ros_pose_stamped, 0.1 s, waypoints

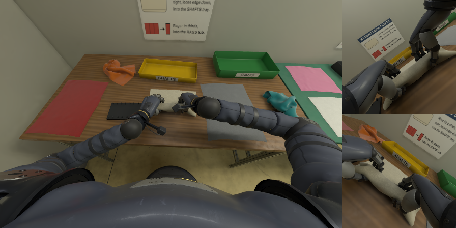R 456 -33 871, 10 20 -97, 97 21 14, 26, tips 17 29 124, 21 70 125, 4 69 125, -13 69 121, -27 66 109. L 457 74 876, 50 -20 -84, -82 20 -53, 28, tips 15 -25 124, 21 -68 126, 4 -68 125, -13 -69 122, -28 -70 110. Base. Head 3 58. Camera 118 4 1351, 53 3 -85, 5 -100 0
right_pose: {position: {x: 0.4560, y: -0.0332, z: 0.8710}, orientation: {x: -0.621, y: -0.776, z: -0.110, w: 0.026}}
right_gripper: {position: 0.0257}
right_thumb: {thumb_x: 0.0166, thumb_y: 0.0288, thumb_z: 0.1235}
right_index: {index_x: 0.0215, index_y: 0.0700, index_z: 0.1251}
right_middle: {middle_x: 0.0039, middle_y: 0.0690, middle_z: 0.1250}
right_ring: {ring_x: -0.0127, ring_y: 0.0695, ring_z: 0.1211}
right_little: {little_x: -0.0275, little_y: 0.0660, little_z: 0.1094}
left_pose: {position: {x: 0.4567, y: 0.0745, z: 0.8760}, orientation: {x: -0.583, y: 0.763, z: -0.241, w: 0.141}}
left_gripper: {position: 0.0278}
left_thumb: {thumb_x: 0.0148, thumb_y: -0.0254, thumb_z: 0.1241}
left_index: {index_x: 0.0211, index_y: -0.0682, index_z: 0.1255}
left_middle: {middle_x: 0.0040, middle_y: -0.0682, middle_z: 0.1252}
left_ring: {ring_x: -0.0125, ring_y: -0.0688, ring_z: 0.1219}
left_little: {little_x: -0.0277, little_y: -0.0704, little_z: 0.1096}
base: {forward: 0.0000, left: 0.0000, turn_left: 0.000}
head: {pan: 0.052, tilt: 1.013}

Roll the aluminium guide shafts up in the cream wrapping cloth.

right_pose: {position: {x: 0.4560, y: -0.0331, z: 0.8698}, orientation: {x: -0.619, y: -0.777, z: -0.111, w: 0.024}}
right_gripper: {position: 0.0106}
right_thumb: {thumb_x: 0.0154, thumb_y: 0.0330, thumb_z: 0.1224}
right_index: {index_x: 0.0213, index_y: 0.0649, index_z: 0.1242}
right_middle: {middle_x: 0.0040, middle_y: 0.0680, middle_z: 0.1248}
right_ring: {ring_x: -0.0128, ring_y: 0.0702, ring_z: 0.1212}
right_little: {little_x: -0.0280, little_y: 0.0673, little_z: 0.1094}
left_pose: {position: {x: 0.4583, y: 0.0744, z: 0.8769}, orientation: {x: -0.584, y: 0.764, z: -0.237, w: 0.137}}
left_gripper: {position: 0.0270}
left_thumb: {thumb_x: 0.0142, thumb_y: -0.0263, thumb_z: 0.1244}
left_index: {index_x: 0.0211, index_y: -0.0680, index_z: 0.1251}
left_ring: {ring_x: -0.0125, ring_y: -0.0689, ring_z: 0.1218}
left_little: {little_x: -0.0277, little_y: -0.0705, little_z: 0.1096}
base: {forward: -0.0003, left: 0.0000, turn_left: 0.000}
head: {pan: 0.057, tilt: 1.007}
